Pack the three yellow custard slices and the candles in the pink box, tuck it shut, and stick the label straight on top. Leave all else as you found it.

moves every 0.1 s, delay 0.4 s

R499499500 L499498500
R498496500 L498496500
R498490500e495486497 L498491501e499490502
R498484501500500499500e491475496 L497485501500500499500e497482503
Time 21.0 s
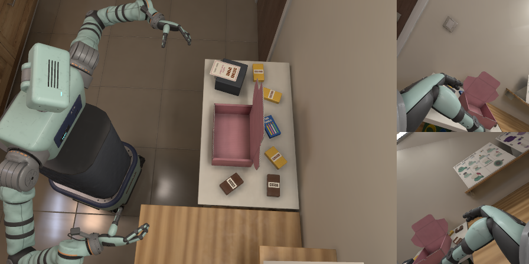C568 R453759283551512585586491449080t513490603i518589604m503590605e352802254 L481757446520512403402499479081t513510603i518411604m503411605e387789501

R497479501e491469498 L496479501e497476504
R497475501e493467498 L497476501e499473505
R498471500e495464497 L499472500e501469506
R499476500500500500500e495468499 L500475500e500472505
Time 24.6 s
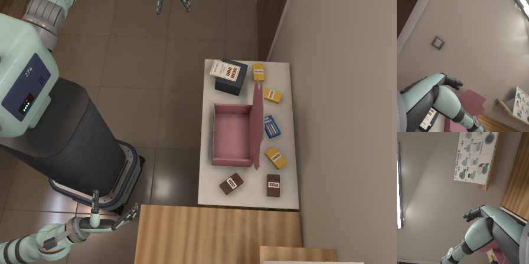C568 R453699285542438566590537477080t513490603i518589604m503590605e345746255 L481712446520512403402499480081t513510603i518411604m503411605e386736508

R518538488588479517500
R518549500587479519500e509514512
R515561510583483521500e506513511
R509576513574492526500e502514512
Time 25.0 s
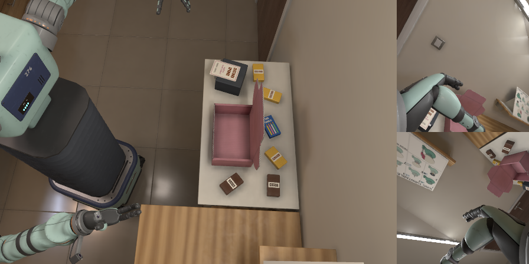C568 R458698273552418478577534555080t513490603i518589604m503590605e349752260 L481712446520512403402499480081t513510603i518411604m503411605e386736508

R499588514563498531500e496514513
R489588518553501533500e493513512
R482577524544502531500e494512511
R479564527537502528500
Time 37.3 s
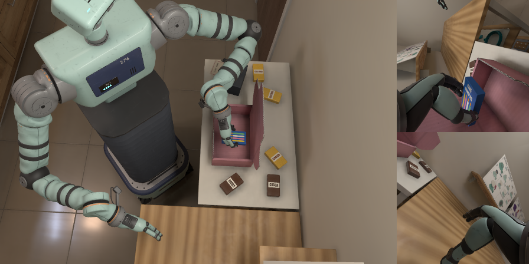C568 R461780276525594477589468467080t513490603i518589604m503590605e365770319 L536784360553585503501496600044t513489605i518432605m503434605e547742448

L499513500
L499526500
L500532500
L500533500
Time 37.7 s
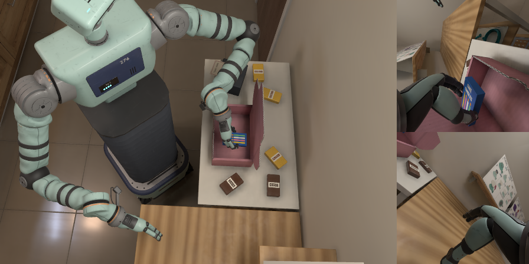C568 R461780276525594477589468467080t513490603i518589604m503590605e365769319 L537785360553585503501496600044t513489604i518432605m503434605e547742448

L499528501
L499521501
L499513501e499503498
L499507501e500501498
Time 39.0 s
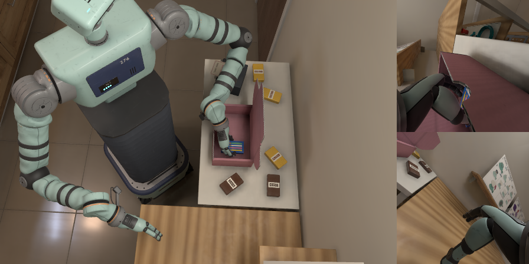C568 R461780276525594477589468467080t513490603i518589604m503590605e365770319 L537806360553585503501496600044t513489604i518432605m503434605e542752449

L495456497501511501500t500507500i500492500m500491500
L494446494501518503500t500508500m500490500
L493445491501525504500
L492449489502529504500t500503500
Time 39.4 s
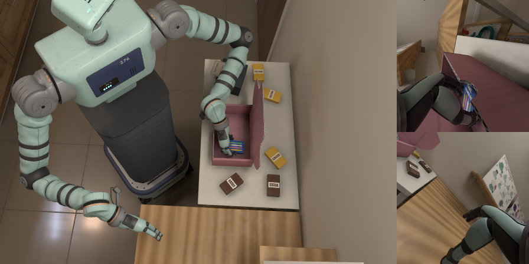C568 R461780276525594477589468467080t513490603i518589604m503590605e365770319 L537803360553585502502496600048t513492604i518430605m503433605e543750449

L493456487503529504500
L496463486503527504500
L498467484502524504500
L500469482503523504500m500500501
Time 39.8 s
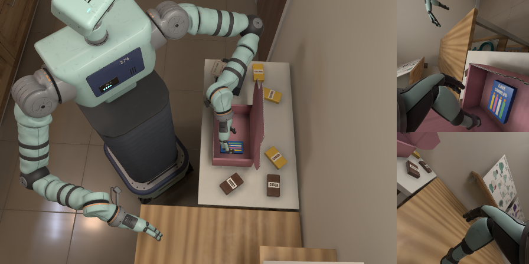C568 R461780276525594477589468467080t513490603i518589604m503590605e365770319 L534782357549586490528495596064t513499604i518422605m503423605e551733449

L504468478505522504500
L508467473506520504500
L514468468507517504500
L520471465508513502500
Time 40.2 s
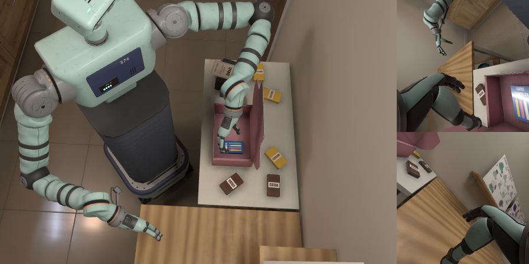C568 R461780276525594477589468467080t513490603i518589604m503590605e365770319 L532764349536590475568493573066t513500604i518422605m503422605e555714443

L528476466508506500500
L536483471507500499500
L545494481503493497500
L552506493499488494500
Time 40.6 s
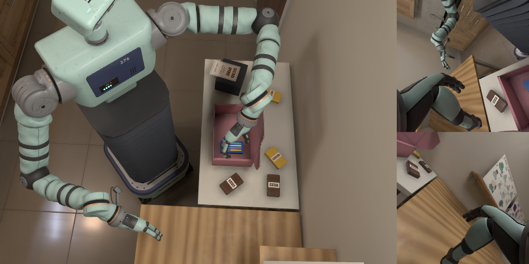C568 R461780276525594477589468467080t513490603i518589604m503590605e365770319 L536753338525594475584492553066t513500604i518422605m503422606e556711431

L551519508495487494500
L545531520493488494500
L536540527493491495500
L526545530494495497500
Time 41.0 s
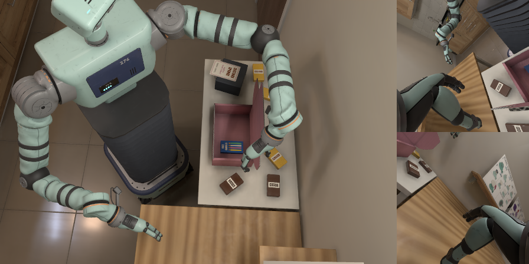C568 R461780275525594477589468466080t513490603i518589604m503590605e365770319 L552746325524596483586487550066t513500604i518422605m503422606e554708414

L518548531495498499500e500522529
L512550531496500499500
L508551529497502500500
L505550525498502500500
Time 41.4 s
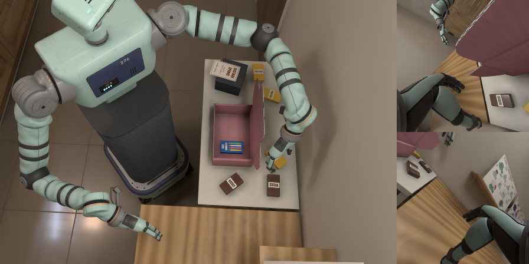C568 R461780276525594477589468467080t513490603i518589604m503590605e365770319 L572759331534592480575486564066t513500604i518422605m503422606e555716422

L502544519499502500500
L500534512
L499519506
L498505502500500500500
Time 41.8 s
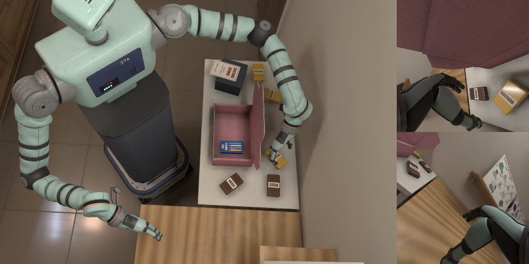C568 R461780276525594477589468467080t513490603i518589604m503590605e365770319 L578781344535590474575489565066t513500604i518422605m503422606e554726435

hold
hold
hold
hold
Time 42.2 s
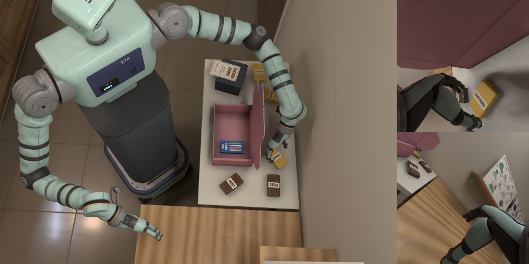C568 R462780276525594477589468467080t513490603i518589604m503590605e365770319 L579797350534590473576490564066t513500604i518422605m503422606e552735437

L500509500t500494500i500505500m500505500
L500520499
L499522500i500505500
L499518501t500495500i500505500m500505500
L499509500t500495500i500505500m500505500
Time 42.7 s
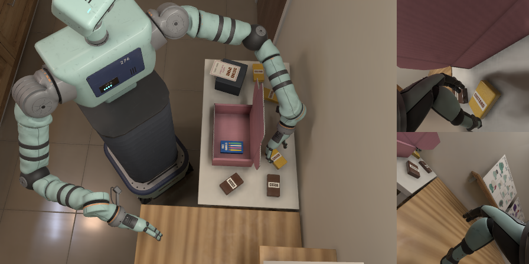C568 R461780276525594477589468467080t513490603i518589604m503590605e365770319 L579797350534590473576490564066t513500604i518422605m503422606e552735437

L499502500t500495500i500505500m500505500
Lt500495500i500505500m500505500
Lt500495500i500505500m500506500
Lt500501500i499500500m500503500
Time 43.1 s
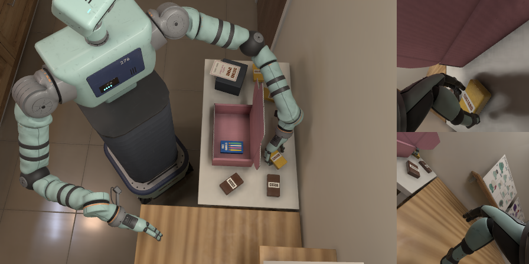C568 R462780276525594477589468467080t513490603i518589604m503590605e365770319 L579806350534590473576491564054t513494604i518428605m503427606e550740434

Lt500496500i500502500m500501499
L499496501t500491499i500504499m500501499
L499485500t500487499i500507499m500502499
L499471497e507483503
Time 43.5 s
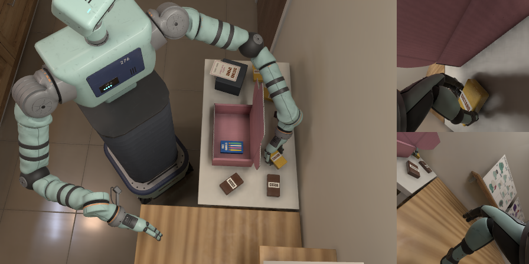C568 R461780276525594477589468467080t513490603i518589604m503590605e365770319 L579807350534590473576490564045t513491604i518433605m503433606e549741434

L499458493500498499500t501488499i500508499m500505499e509475502
L499449488500497499500t501489499e509473499
L498445484500496500500e508473495
L497445482500495500500e507474491
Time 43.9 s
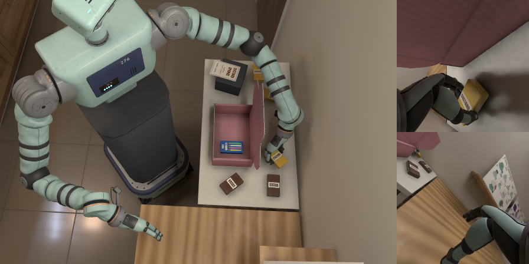C568 R462780276525594477589468467080t513490603i518589604m503590605e365770319 L579803349534590473576490564043t513489604i518433605m503432605e550740435

L495445479500494499500e505474488
L493445478500494499500e504474486
L488446477500494499500
L483448477499493500500
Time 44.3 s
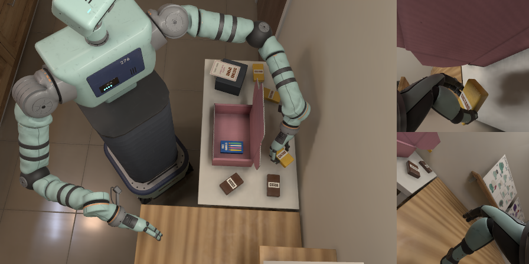C568 R461780276525594477589468467080t513490603i518589604m503590605e365770319 L579781344536590475573490568042t513488604i518434605m503433605e554728435

L476451478499492501500
L468456480500491502500
L458465485500490502500
L450476492499489503500
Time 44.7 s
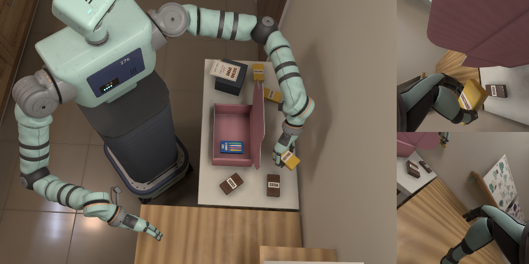C568 R461780276525594477589468467080t513490603i518589604m503590605e365770318 L576758333540589479566488574042t513488604i518434605m503433605e556716429

L446490502499488503500
L447502512499488503500
L453515521499488503500
L461526528500487503500
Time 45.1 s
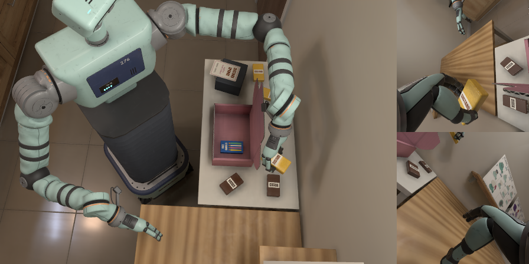C568 R461780276525594477589468467080t513490603i518589604m503590605e365770318 L557741325540590485553491585042t513488604i518434605m503433605e556704423

L472534532501486502500
L482540534501485501500
L492543535501485500500
L500544535501486499500
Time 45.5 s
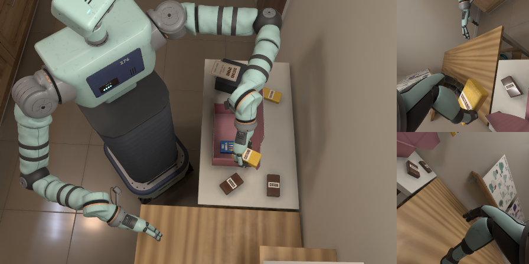C568 R461780276525594477589468467080t513490603i518589604m503590605e365770318 L539745332540591491538493592042t513488604i518434605m503433605e556703425

L506544533501487498500
L509544530501488498500
L509537523501491499500
L506528515501495499500
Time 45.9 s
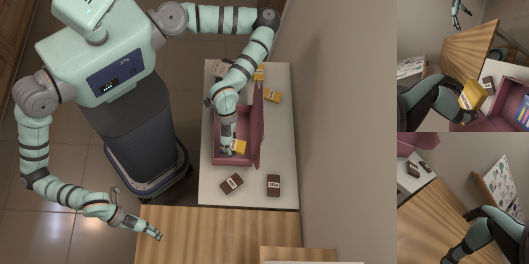C568 R461780276525594477589468467080t513490603i518589604m503590605e365770318 L532763347541591500517492598042t513488604i518434605m503433605e556709431

L502514507500498499500
L500503502
hold
hold
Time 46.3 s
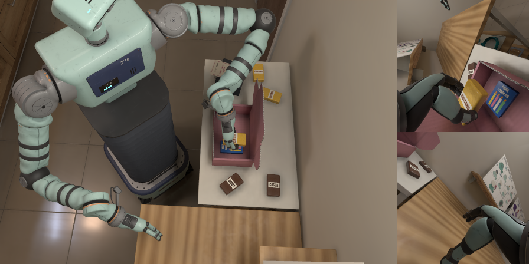C568 R461780276525594477589468467080t513490603i518589604m503590605e365770318 L537783359542590508501491600042t513488604i518434605m503433605e555720440

L500515501500499500500
L500532501
L500535500e496521495
L500529500
L499519501
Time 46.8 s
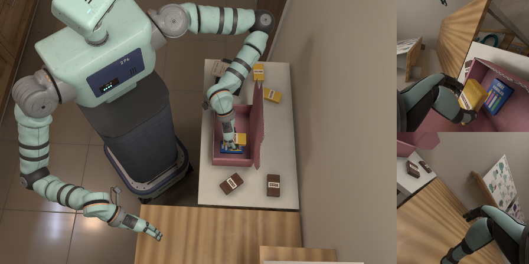C568 R461780276525594477589468467080t513490603i518589604m503590605e365770318 L537784360543590508500491600042t513488604i518434605m503433605e555720440

L498511501
L499504501
hold
hold
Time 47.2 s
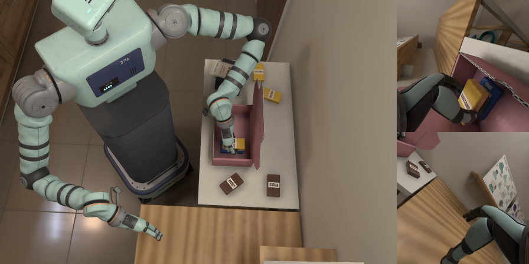C568 R462780276525594477589468467080t513490603i518589604m503590605e365770318 L537798360543590509499491600042t513488604i518434605m503433605e553729439

R492481496498492504500t500502501i500498501m500497500 Lt501492499i499505500m501503500
R485463491497483507500t500508501i500492501m500492500 L499497500t500497500i500502500m500501500
R479456487496477507500t500506501i500494501m500499500 Lt500501500i500499500m500499500
R476455486494475506500t500518503i500488502m500493500e482455471 L499495501i500499500m500499500
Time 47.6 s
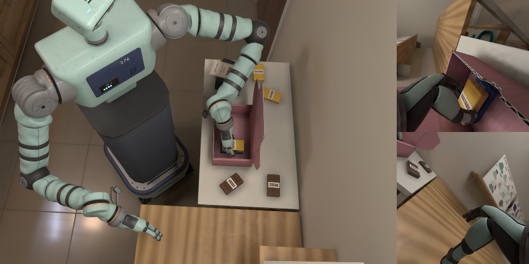C568 R461780276525594477589468467080t513490603i518589604m503590605e365770318 L537802360543590509499491600042t513488604i518434605m503433605e553731439

R477459488494476504500t500504500i500498500m500497500e488465481 L499484501t500502500i500498500m500498500
R482466491494479502500t500502500i500497500m500495500 L499470501500501501500t500502500i500498500m500497500
R490479495496488500500t500498499i500501499m500499500 L499456501500503503500t500506500i500494500m500494500
R496492499499496500500t500516500i500489500m500493500 L498446499499505505500t500510500i500490500m500491500
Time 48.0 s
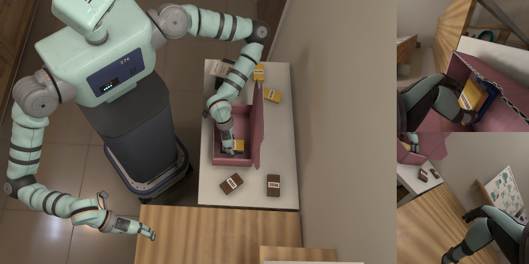C568 R456768272523595478596474488075t513495604i518582606m503585605e359756307 L537801360543590509499491600044t513489605i518433605m503433605e553731439

Rt500499500i500500499m500498500 L494446492496511510500t500508500
Rt500508500i500495500m500496500 L487451484493517514500i500495500
Rt500491499i500506500m500501500 L477464473489520512500
Ri500504500 L469477465486520509500
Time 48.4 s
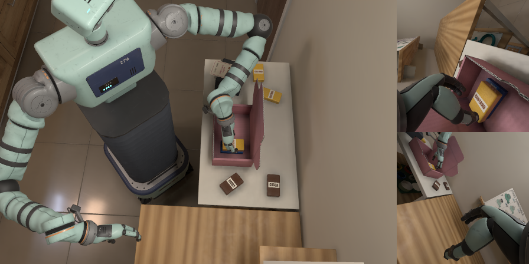C568 R449754268526594477596478518066t513501605i518578606m503581605e355745301 L537789360541591508502491600050t513492605i518430605m503429605e554723440

L469487468486518506500
L474492475487514504500
L484496487492508502500
hold
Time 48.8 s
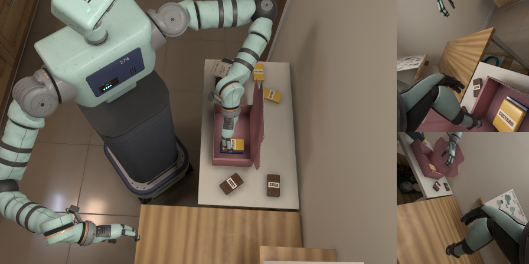C568 R448754268526594477596478518056t513507605i518575606m504577605e355744301 L530770352526596490525503597065t513500605i518422605m503422605e555710443

hold
hold
hold
hold
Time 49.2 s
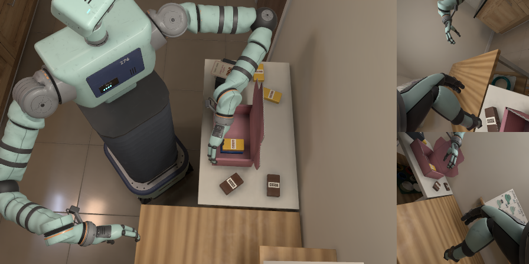C568 R449754267526594477596478518066t513500605i518579606m504578605e355745301 L519766340516594470543520588066t513500605i518421605m503422605e556715438

hold
R499497501 L499499501
R499497502 L499499501
hold
L500499501
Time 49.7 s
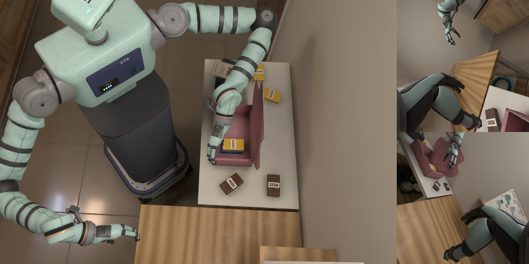C568 R449754268526594477596478518066t513500605i518579605m504578605e355744301 L519766340516594470543521588066t513500605i518421605m503422605e556715438

hold
B500500502
B501498509
B502496520
B502494530
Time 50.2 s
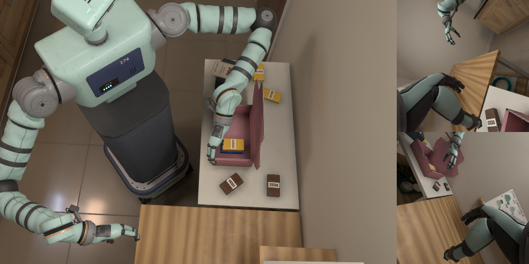C568 R448754268526594477596478518066t513500605i518579605m504578605e355744301 L519766340516594470543521588066t513500605i518421605m503422605e556715438

B502492539
B503490548
B505489557
B505488563
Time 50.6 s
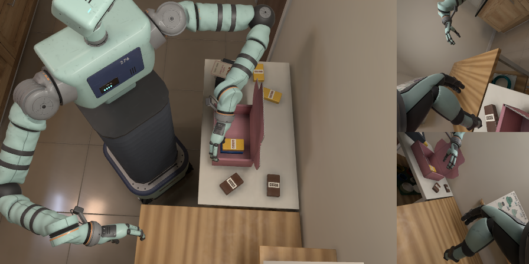C568 R455754268527594479595478524066t513500605i518579605m504578605e360744296 L522766344517594471538521590066t513500605i518421605m503422605e553715443

B505487569
B506486573
B506485576
B506485578
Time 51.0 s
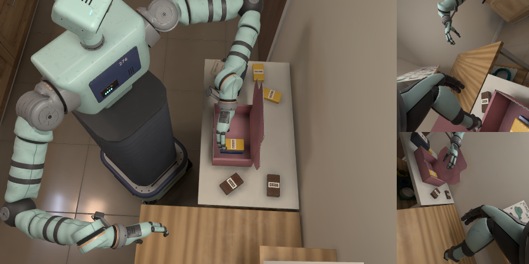C568 R472754270530594483590478537066t513500605i518579605m504578605e372744286 L527766355521594473525521595066t513500605i518421605m503422605e546715455

B506485579
B506485577
B506485575
B506486571
